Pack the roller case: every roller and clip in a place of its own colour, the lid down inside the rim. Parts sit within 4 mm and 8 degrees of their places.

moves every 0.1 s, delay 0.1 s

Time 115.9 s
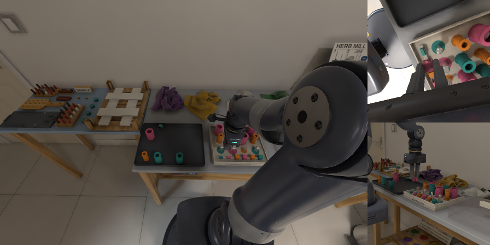C551 R550641332499600501504499600018e541525270 E500550

R510503496
hold
hold
R500500500
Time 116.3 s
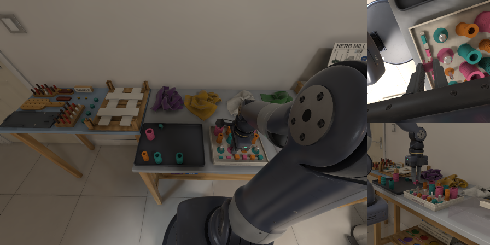C551 R554642331500600501502499600018e542525270 E500550

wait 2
R500500500
R500501501
hold
R500500500
hold
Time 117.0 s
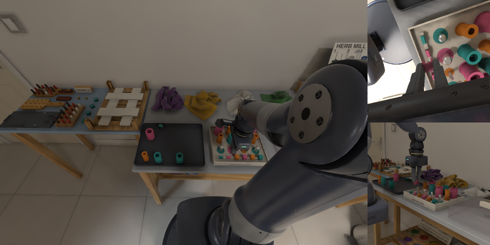C551 R554642331500600501502499600018e542525270 E500550

hold
R500508500
R500517499
R500523499
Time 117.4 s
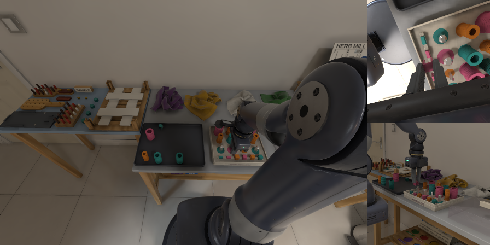C551 R554646331500600501502499600018e542526274 E500550

R500526499500499500500
R500522499
R500516500
R500511500
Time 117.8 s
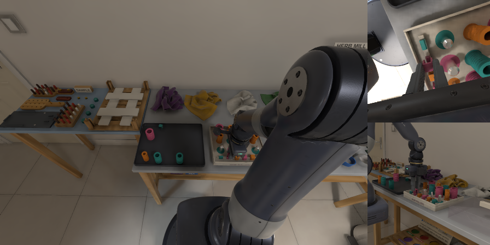C551 R554655330500600500501500600018e544528282 E500550

R500509500
R500505499
hold
hold
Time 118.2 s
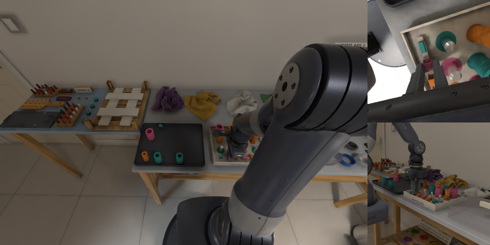C551 R553658330500600501501499600018e544528285 E500550

hold
R501500500500500500510
R501500500500500500509
hold
hold
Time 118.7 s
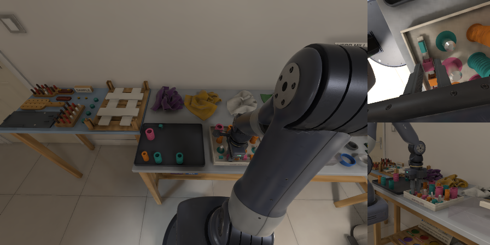C551 R554658330500600500501500600027e544528285 E500550

R500495500
R500488500
R499479500500500500508
R498470501
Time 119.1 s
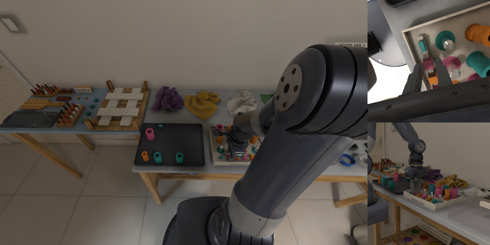C551 R553654330500600500501500600027e543527280 E500550

R491468506500496500500
R478476512500491500500
R468485519500486500500
R464494521500483500500
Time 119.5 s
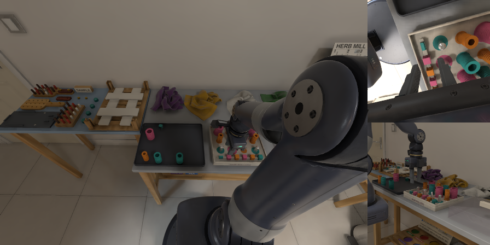C551 R547643334500600501492499600035e540526274 E500550

R463498522500482501500
R462500522500481501500
R463500521500482501500
R462500521500482500500
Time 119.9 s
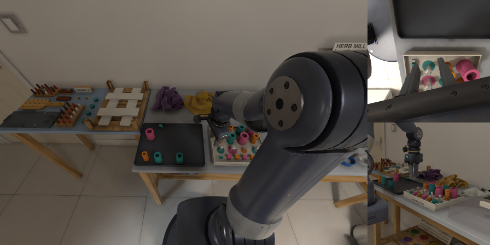C551 R531642344500600500466500594035e537527282 E500550

R462500521500482500500
R463500522500482501500
R463499522500481501500
R462499522500481501500
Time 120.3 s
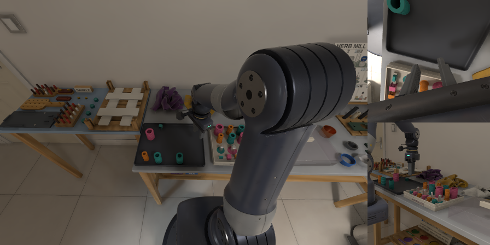C551 R514642353500600500442500581035e530530291 E500550

R462500522501482501500
R462500522501482501500
R462500521500482500500
R463500521500482500500
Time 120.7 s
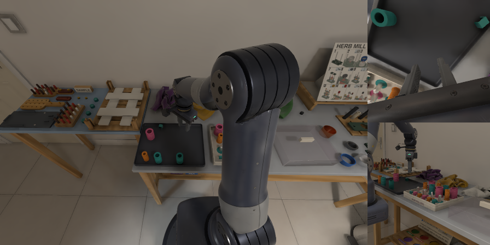C551 R498642363500600500422500562035e522535299 E500550

R463501522500481501500
R463503521500482501500
R464505520501483500500
R465508520501484500500
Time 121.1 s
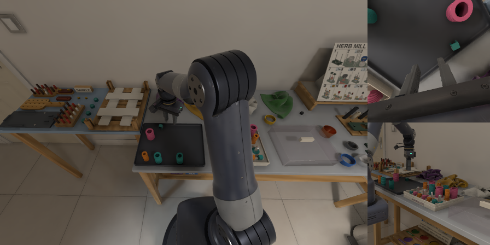C551 R481643372500600500408500539035e513543308 E500550

R471509517500488501500
R481509511500494501500
R491506505
R497502501
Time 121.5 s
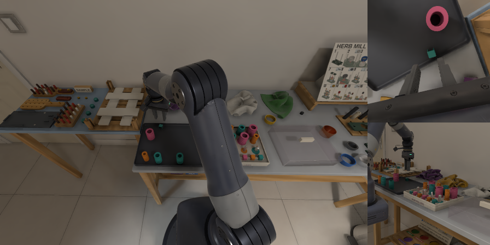C551 R470647378500600500403500525035e508549313 E500550

hold
hold
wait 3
R502498499
hold
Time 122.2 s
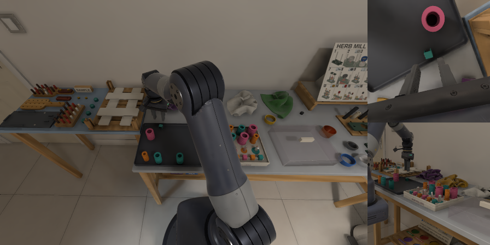C551 R470647378500600500403500525035e508549313 E500550

hold
hold
R501508499500499500500
R501519499
R501528498
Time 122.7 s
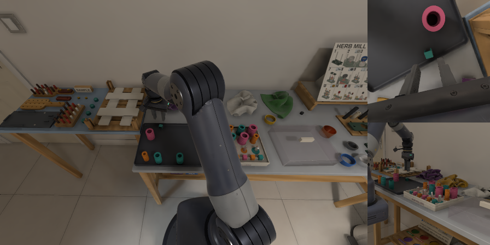C551 R470650378500600500403500524035e507551314 E500550

R501531498
R501524499
R501514499500499500478
R501506499
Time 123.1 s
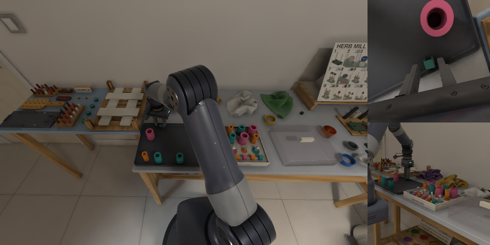C551 R470661378500600500403500524035e505555318 E500550

R501502499
hold
hold
R501491499
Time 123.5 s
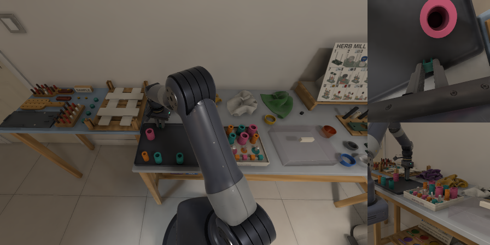C551 R470662378500600500403500523018e505555318 E500550

R501481499500500500494
R501465500
R503455498500502500500
R511457493500507500500
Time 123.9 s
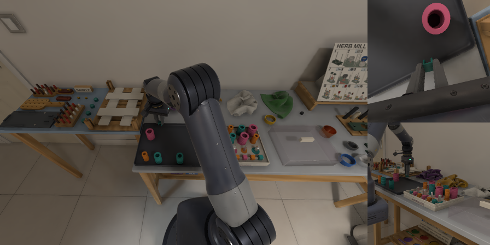C551 R470649378500600500403500524018e508550313 E500550

R521466487500512500500
R529479482500516500500
R533488478500518500500
R534495477500518500500
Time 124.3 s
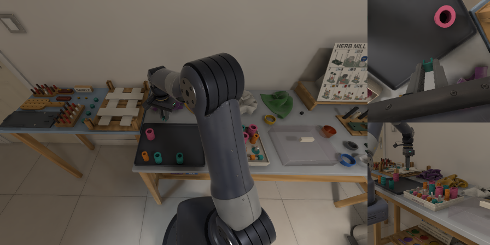C551 R481639371500600500411499545018e516540304 E500550

R536498477500518500500
R536499477500519500500
R535499478500519500500
R535500478500518500500
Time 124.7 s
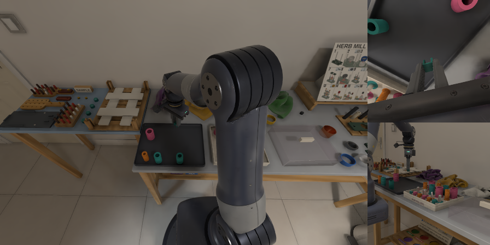C551 R496639361499600501427499568018e524534296 E500550

R535500478500518500500
R536499477500518499500
R535499477499518499500
R535500477499518500500
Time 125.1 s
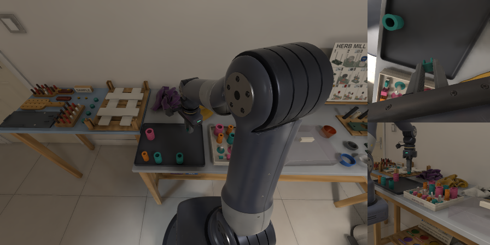C551 R511639352500600501448499585018e531529287 E500550

R535500477500518500500
R534500478500518500500
R535500478500519500500
R535501478500519499500
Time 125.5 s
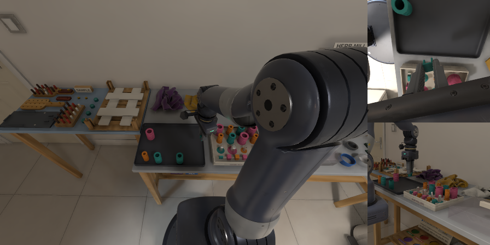C551 R526639342499600501473499596018e537526278 E500550

R535502478500518499500
R535503478499517500500
R532504479499514500500
R524505484500509499500
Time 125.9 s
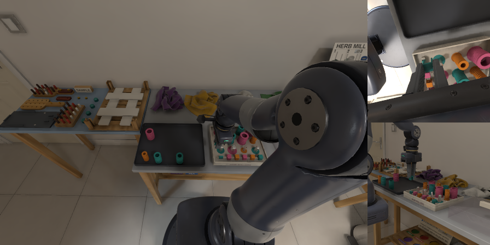C551 R540641333499600500498500600018e540525270 E500550

R516505490500504499500
R508503495
hold
hold
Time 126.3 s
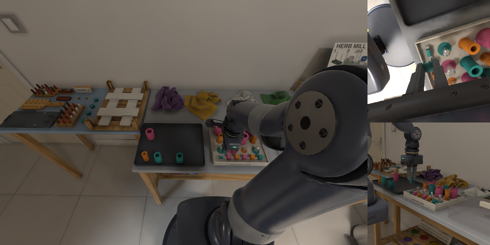C551 R545642330500600500502500600018e540525269 E500550

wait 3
R500500501
hold
hold
R500500500
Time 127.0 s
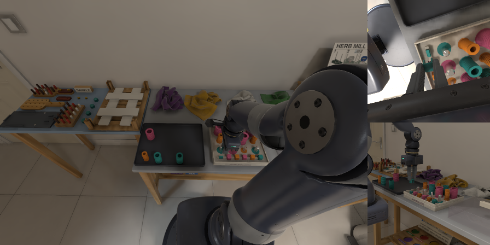C551 R545642331500600500502500600018e540525269 E500550

hold
R500502500
R500508500
R499516499
R499524499
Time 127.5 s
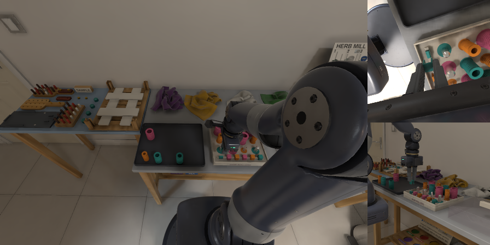C551 R544646331500600500502500600018e540526273 E500550

R500527499
R500522500
R500515500
R500512499
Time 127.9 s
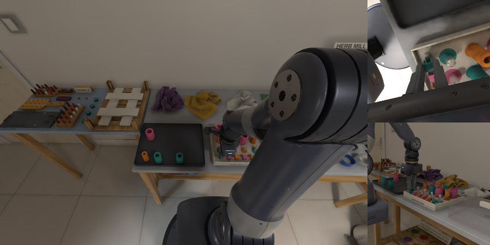C551 R544655331500600500502500600018e541527282 E500550

R501510499
hold
R500501500
hold
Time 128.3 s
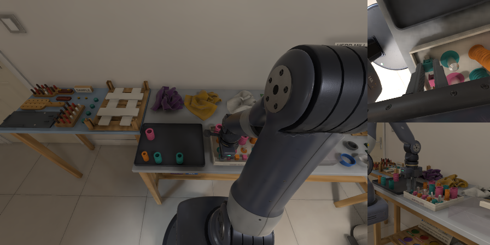C551 R544658331500600500502500600018e541528285 E500550

hold
R500500500
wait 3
R500500500500500500510
R500500500500500500509
hold
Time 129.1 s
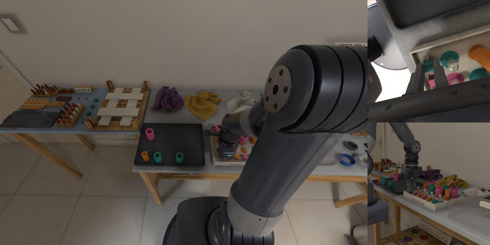C551 R544658331500600500502500600028e541528285 E500550

hold
R501496499
R501489499
R500480500500500501521
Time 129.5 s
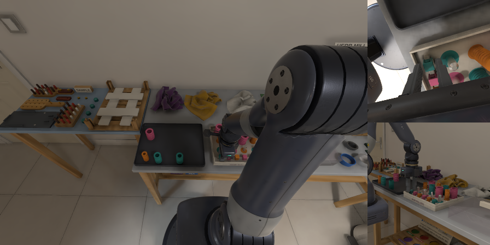C551 R544656330500600500502500600027e541527283 E500550

R498471500500501501500
R491469499500505500500
R477475499500511499500
R466485499500516500500
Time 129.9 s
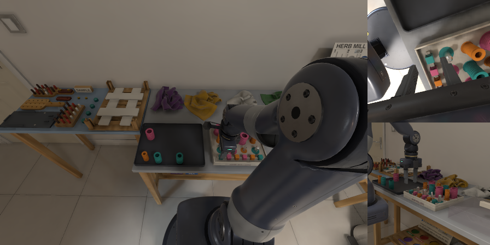C551 R539644331500600501510499600048e539525271 E500550

R461492499500518500500
R459497499500519501500
R459500499500519501500
R459501499500520501500
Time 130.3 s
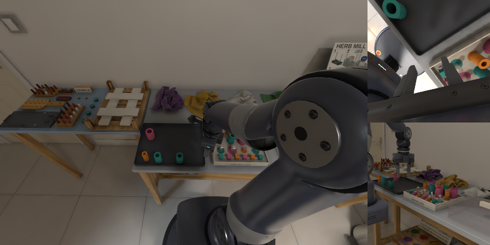C551 R522642330500600501537499593048e537525270 E500550

R458502499500520501500
R458505499500519501500
R460508499500519500500
R465510499500516500500
